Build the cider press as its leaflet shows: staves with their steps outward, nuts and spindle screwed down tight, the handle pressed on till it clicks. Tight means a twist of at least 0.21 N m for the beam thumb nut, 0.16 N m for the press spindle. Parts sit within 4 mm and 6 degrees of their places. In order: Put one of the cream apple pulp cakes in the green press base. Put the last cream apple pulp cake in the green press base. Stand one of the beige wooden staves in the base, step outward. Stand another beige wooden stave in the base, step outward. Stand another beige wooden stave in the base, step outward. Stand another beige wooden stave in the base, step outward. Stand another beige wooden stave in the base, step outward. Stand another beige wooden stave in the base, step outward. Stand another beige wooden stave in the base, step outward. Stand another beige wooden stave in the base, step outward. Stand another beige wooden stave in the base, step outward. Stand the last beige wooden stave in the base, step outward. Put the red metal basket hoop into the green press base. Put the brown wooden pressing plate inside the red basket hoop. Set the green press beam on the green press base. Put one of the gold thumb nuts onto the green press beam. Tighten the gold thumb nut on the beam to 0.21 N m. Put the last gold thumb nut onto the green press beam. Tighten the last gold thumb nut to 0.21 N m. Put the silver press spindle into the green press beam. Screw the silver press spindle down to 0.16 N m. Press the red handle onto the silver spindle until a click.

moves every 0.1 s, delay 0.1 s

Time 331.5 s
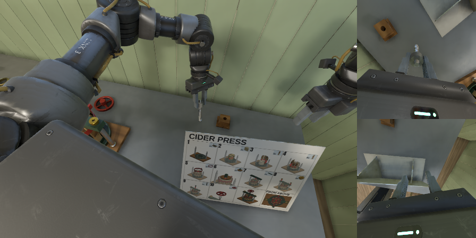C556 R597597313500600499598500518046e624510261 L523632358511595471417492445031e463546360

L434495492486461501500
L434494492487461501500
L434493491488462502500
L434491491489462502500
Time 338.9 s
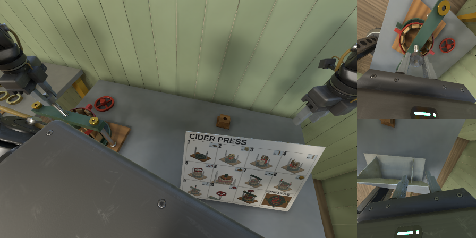C556 R597597313500600499598500518046e624510262 L394598336499600501515499599031e366504286

L500499500500538500500
hold
L500499500
hold
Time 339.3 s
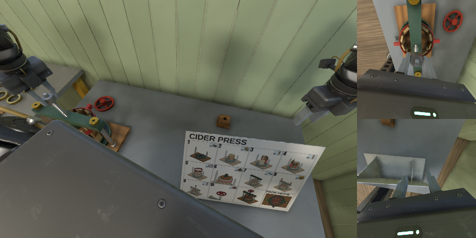C556 R597597313500600499598500518046e625510261 L394598336500600501555499583031e366504286

hold
L500500500500500500514
L500500500500500500508
hold
hold
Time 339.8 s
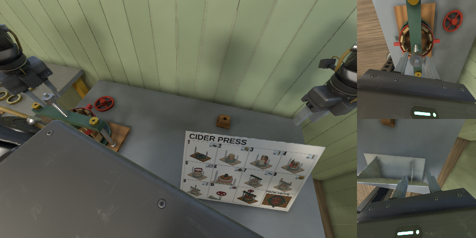C556 R597597313500600500598500518046e624510262 L394598336500600501555499583039e366504286

L500500500500488500500
L500500500500467500500
L500500500500448500500
L500500500500440500500
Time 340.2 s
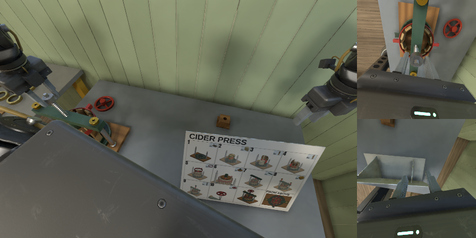C556 R597597313500600499598500518046e624510262 L394598336499600501532499595039e366504286

L500500500500439500500
L500500499500439500500
L500499499499439500500
L500499500499438500500
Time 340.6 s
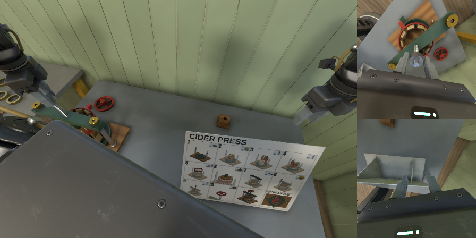C556 R597597313500600499598500518046e624510261 L394598336499600500454499589039e366504287

L500500500500438500500
L501500500500438500500
L500500500500438500500
L500499500500439500500
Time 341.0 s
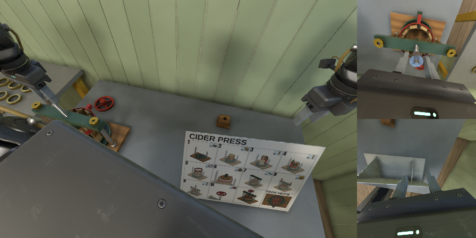C556 R597597313500600499598500518046e624510261 L394598336500600499404500527039e366505287

L500500500500439501500
L500500500500438501500
L500500500500438500500
L500500500500439500500
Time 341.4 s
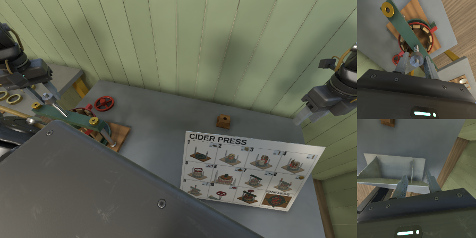C556 R597597313500600499598500518046e624510261 L394598337500600499419499441039e366506287

L500500499500439500500
L500500499500439500500
L500499499500439500500
L500499500500438500500
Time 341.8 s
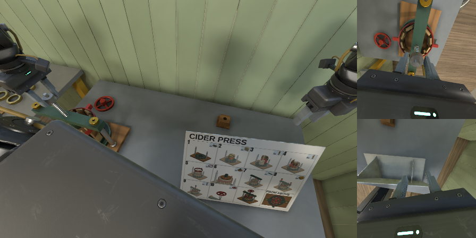C556 R597597313500600499598500518046e625510261 L394598336501600500486500401039e365506286

L500500500499438500500
L500500500500438500500
L500500499500438500500
L500500499500438500500
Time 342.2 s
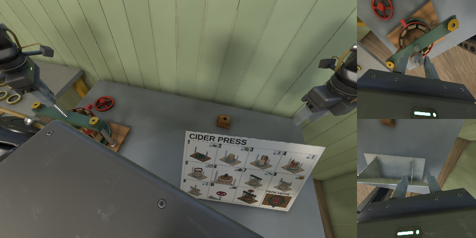C556 R597597313500600499598500518046e624510261 L393598336501600500555500416039e365507286

L500500499500439500500
L500500500500439500500
L500500500500438500500
L501500501500438500500
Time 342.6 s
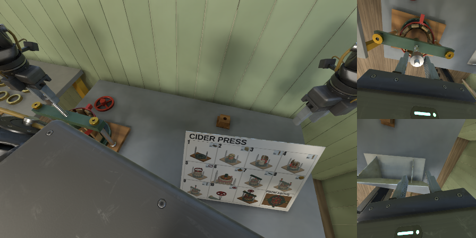C556 R597597313500600499598500518046e624510262 L393598336500600501598500482039e364507285

L501499500500451500500
L500499500500473500500
hold
L500500500
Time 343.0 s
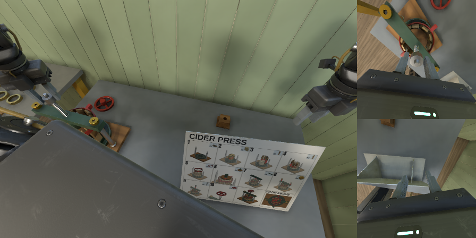C556 R597597313500600499598500518046e624510261 L393598336500600501593500536039e364507286

hold
L500500500500500500461
L500500500
hold
hold
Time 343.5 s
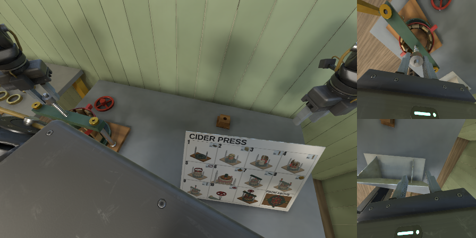C556 R597597313500600499598500518046e624510261 L394598336500600501593500536031e364507286

L500500500500504500500
L500500500500523500500
L500500500500544500500
L500501500500557500500
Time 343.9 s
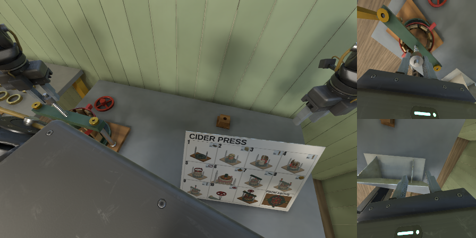C556 R597597313500600499598500518046e624510262 L394598336500600501598500519031e364507286

L500501500500561500500
L499501500500561500500
L499501500500562500500
L499501500500562500500
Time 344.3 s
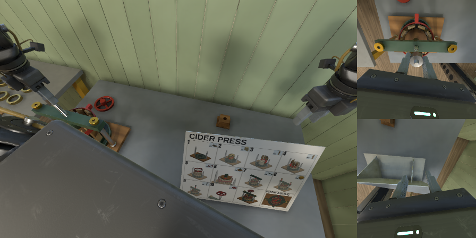C556 R597597313500600500598500518046e624510262 L394598336501600501583500444031e364507286

L499501500500562500500
L499501500500561500500
L499501500500562500500
L499501500500562500500
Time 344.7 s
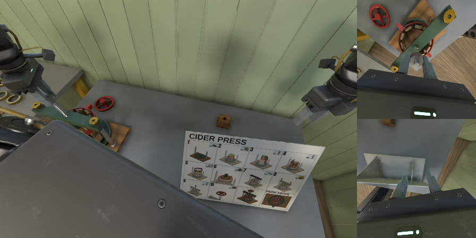C556 R597597313500600500598500518046e624510262 L394598336501600500506500400031e365506286

L499501500500562500500
L499501501500561500500
L499501501500562500500
L499501501500562500500
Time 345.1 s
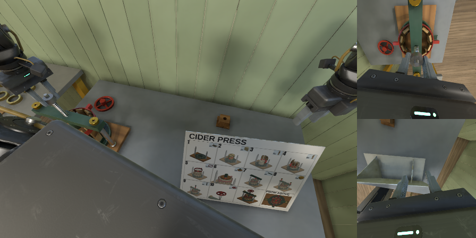C556 R597597313500600500598500518046e624510262 L394599336501600499440500420031e365506287

L499501501500562500500
L500501501500561500500
L500501501500562500500
L500501501500561500500
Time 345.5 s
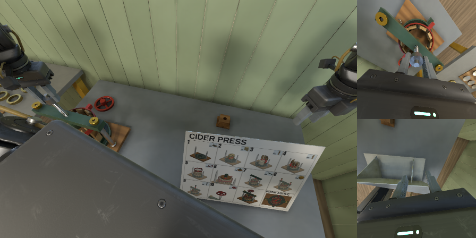C556 R597597313500600500598500518046e624510262 L394599336500600499401500489031e366505288

L500501501500561500500
L500501501500562500500
L500501500500562500500
L500501500500562500500
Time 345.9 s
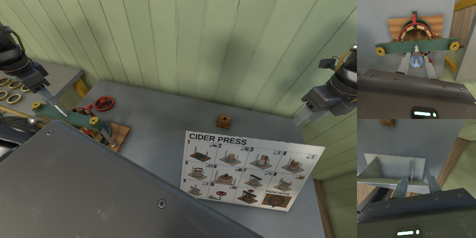C556 R597597313500600500598500518046e624510262 L394599336499600499424500565031e366505288

L500501500500562500500
L500501500500562500500
L500501500500562500500
L500501500500562500500
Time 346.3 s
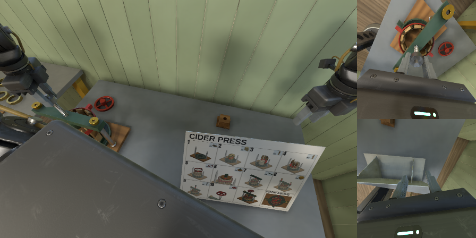C556 R597597313500600499598500518046e624510262 L393599336499600500494500600031e366504287

L500500500500558500500
L500500500500540500500
hold
hold
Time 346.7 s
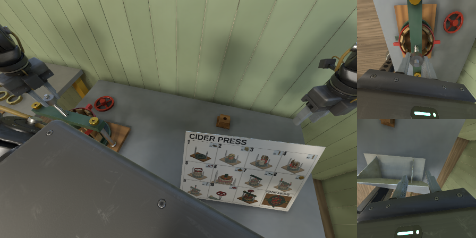C556 R597597313500600499598500518046e624510261 L394599336499600501556500583031e366504287

hold
L500500500500500500515
L500500500500500500508
hold
hold
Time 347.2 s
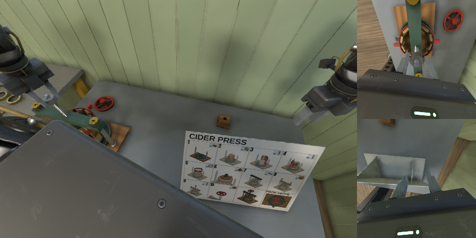C556 R597597313500600499598500518046e624510262 L393599336499600501556500583042e366504287

hold
hold
L501500500500496500500
L501500500500478500500
L500500500500457500500
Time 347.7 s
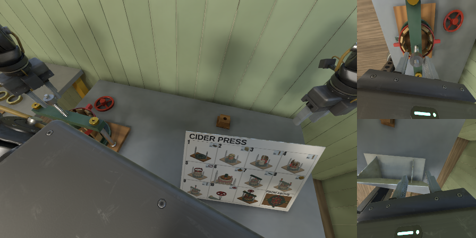C556 R597597313500600499598500518046e624510262 L394599336499600501555500584039e366504287

L500500500500442500500
L500500500500438500500
L500500500500439500500
L500499500500439500500
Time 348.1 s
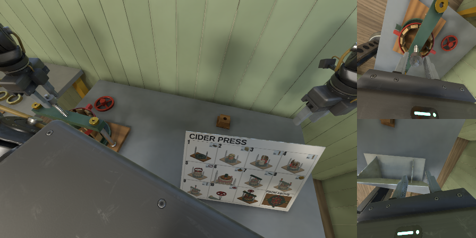C556 R597597313500600499598500518046e625510261 L394599336499600500483500599039e366505288

L500499499500438500500
L500500499500438500500
L500500500500438500500
L500500500500438500500
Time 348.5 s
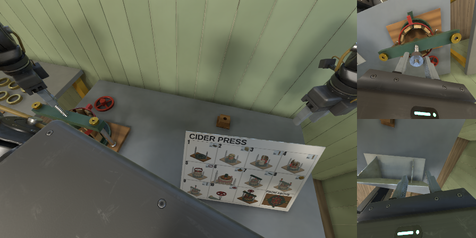C556 R597597313500600499598500518046e624510262 L394599336499600499417500555039e366505288

L500500500500439501500
L500500500500438501500
L500500500500439500500
L500500500500438500500
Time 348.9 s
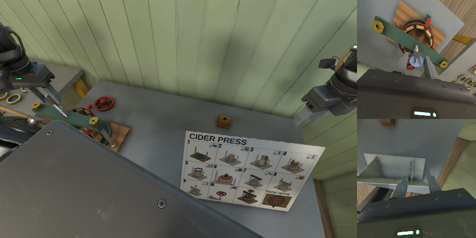C556 R597597313500600499598500518046e625510261 L394599336499600499401499488039e366505288

L500500499500439500500
L500499500500438500500
L500499500500438500500
L500500500500438500500
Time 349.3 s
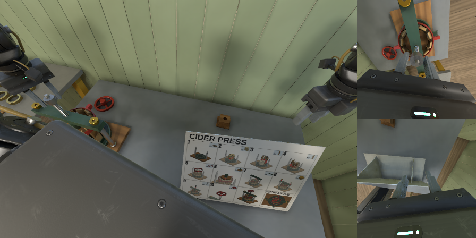C556 R597597313500600499598500518046e625510261 L394599336501600499440500420039e365506287

L500500499500438500500
L500500500500439500500e497505498
L500500500500438500500
L500500500500438500500
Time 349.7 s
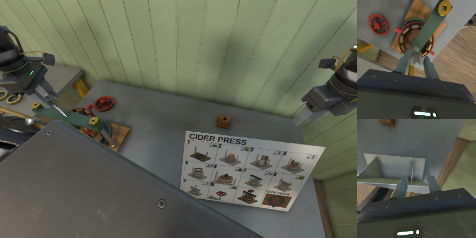C556 R597597313500600499598500518046e624510261 L393599336501600500516500401039e365507286

L500500499500439500500
L500500499500438500500
L500500499500438500500
L500500500500438500500
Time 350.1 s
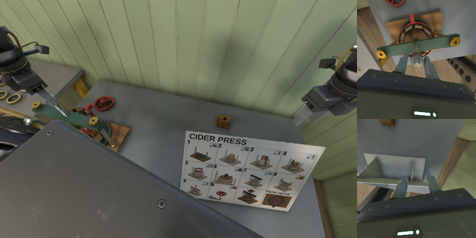C556 R597597313500600499598500518046e624510261 L393599336501600501588500453039e364508286

L501500500500438499500
L501500500500442499500
L500500500500461500500
hold
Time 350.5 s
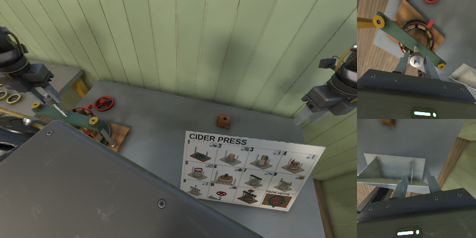C556 R597597313500600499598500518046e624510261 L394599336500600501598499521039e364508286

hold
hold
L501499500500500499461
hold
